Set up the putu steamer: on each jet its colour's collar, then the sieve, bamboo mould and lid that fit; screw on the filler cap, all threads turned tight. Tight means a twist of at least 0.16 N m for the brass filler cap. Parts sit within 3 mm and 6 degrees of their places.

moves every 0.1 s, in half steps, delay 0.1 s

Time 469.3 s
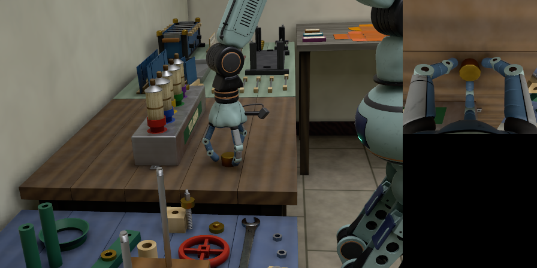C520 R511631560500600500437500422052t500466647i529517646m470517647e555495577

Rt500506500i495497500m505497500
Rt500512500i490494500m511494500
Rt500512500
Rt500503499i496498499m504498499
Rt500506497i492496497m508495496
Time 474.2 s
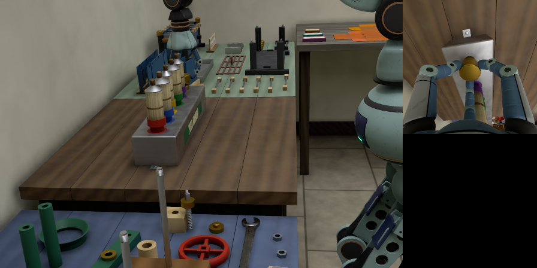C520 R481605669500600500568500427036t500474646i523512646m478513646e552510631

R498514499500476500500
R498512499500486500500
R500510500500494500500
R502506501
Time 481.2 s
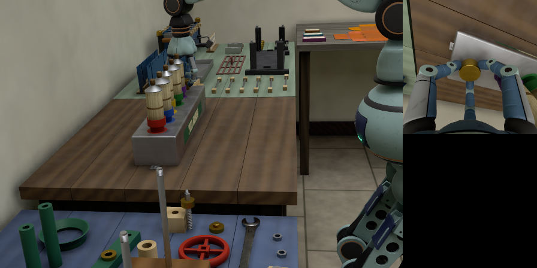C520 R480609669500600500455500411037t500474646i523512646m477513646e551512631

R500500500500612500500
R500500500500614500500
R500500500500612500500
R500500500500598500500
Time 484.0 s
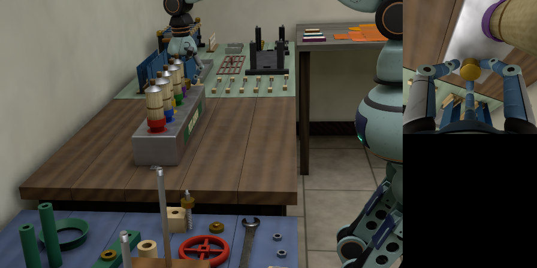C520 R481609669500600500401500517044t500470646i526515646m474515646e551512631

R500500500500410500500
R500500500500396500500t500498501i502501501
R500500500500390500500m499501501
R500500500500390500500
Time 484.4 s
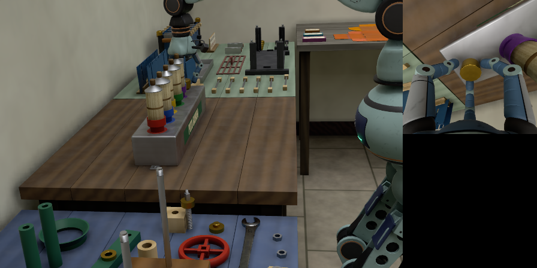C520 R481609669500600500413500451047t500468646i527516646m473515646e551512631

R500500500500386500500
R500500500500390500500
R500500500500388500500
R500500500501388498500
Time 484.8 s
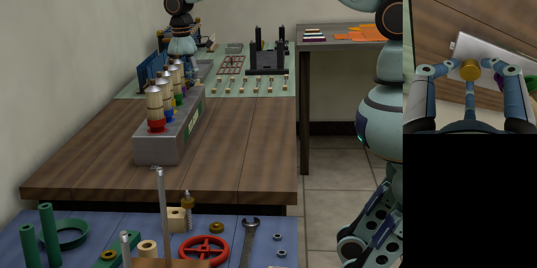C520 R481609669500600500478500402049t500467647i528516647m472516647e552512631

R500500500501388498500
R500500500500390500500
R500500500500400500500
R500500500500418500500
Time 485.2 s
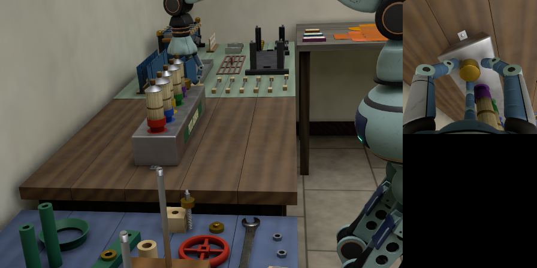C520 R481609669500600500556500417049t500467647i528516647m472516647e551512631

R500500500500452500500
R500500500500482500500
hold
hold
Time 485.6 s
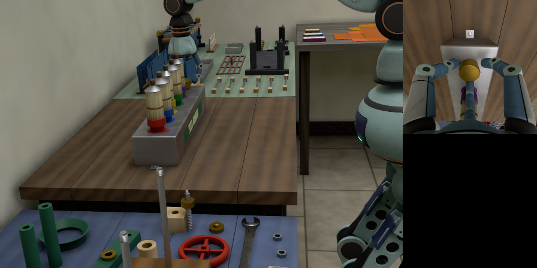C520 R481609669500600500579500438049t500467647i528516647m472516647e551512631

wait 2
Rt500511500i490495500m509494500
Rt500504499i495498499m505497499
Rt500504500i496498500
R501500498t500502499
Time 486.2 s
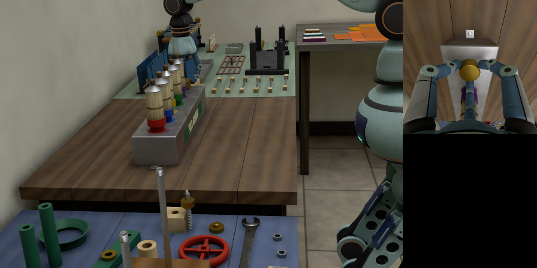C520 R481609669500600500578500438040t500472647i523514647m475514647e551512631

Rt500506499i495497499m506496498
Rt500510497i490494496m511494496
R500500500t500511496i488493495m513492495
Rt500508497i492495497m509494497
R500500500500518500500
R501500498500550500500
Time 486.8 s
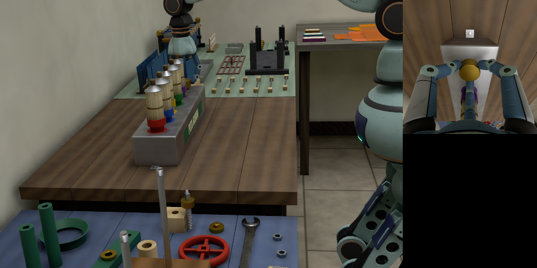C520 R481609669500600500578500438037t500474647i522513646m477514646e551512631

R501500498500580500500m508494497
R501500498500600500500
R500500500500608500500
R500500500500610500500t500510497i490495496m509493496
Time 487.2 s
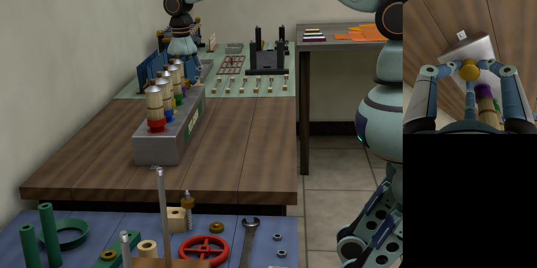C520 R481609669500600500536500407037t500473647i522512646m477514647e551512631

R500500500500612500500i489495496m510492496
R500500500500612500500t500511496i489494495m511492495
R500500500502612501500
R500500500502612501500
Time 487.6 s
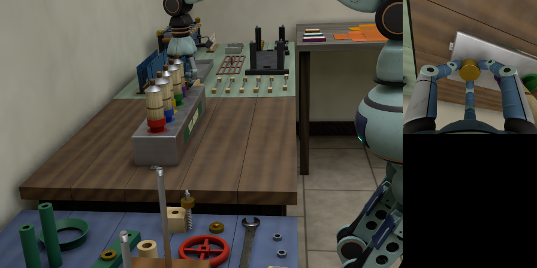C520 R481609669500600500455500411037t500474647i522513646m477514647e551513631

R500500500499612502500
R500500500499614502500
R500500500500606500500
R500500500500592500500
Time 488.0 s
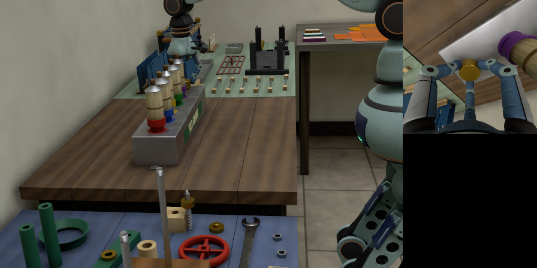C520 R480609669500600500403500474037t500474647i522513646m477514647e551512631

R502500501500564500500
R502500501500532500500t500507498i492496497m507493497
hold
Rt500508497i490495496m508492496
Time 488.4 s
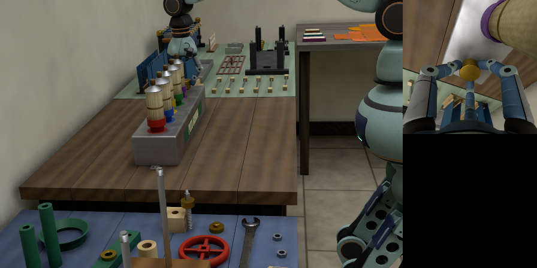C520 R480609669500600500402500522037t500474647i522513646m477514647e551512631

Rt500509497i489494496m509492496
Rt500505498i495497498m505496498
Rt500499500i500499500m501500500
Rt500497500i502501500m498501500
Rt500496500i504502500m496502500
Rt500494500i505503500m495502500
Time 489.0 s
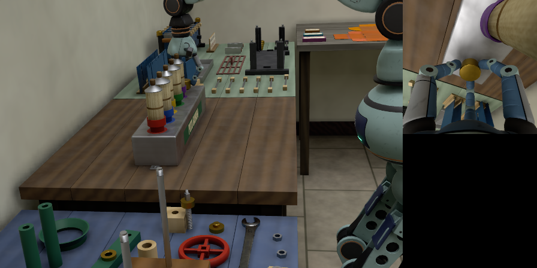C520 R481609669500600500402500522041t500472647i524514647m476515647e551512631

Rt500496500m496501500
Ri502501500m498500500
hold
R499498502500482500500
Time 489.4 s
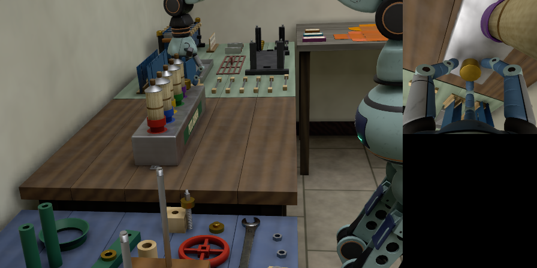C520 R481609669500600500402500522050t500467647i528516647m472516647e551512631

R499498502500450500500
R501500503500420500500
R500500500500400500500
R500500500500390500500
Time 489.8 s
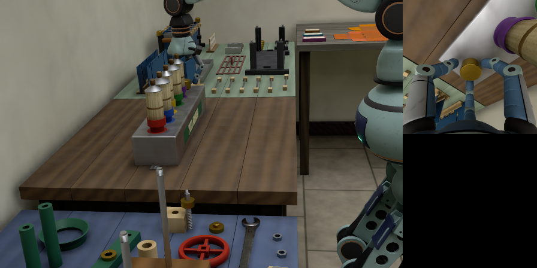C520 R481609669500600500402500479049t500467647i528516647m472516647e551512631

R500500500500388500500
R500500500501388498500
R500500500501388498500
R500500500500388500500
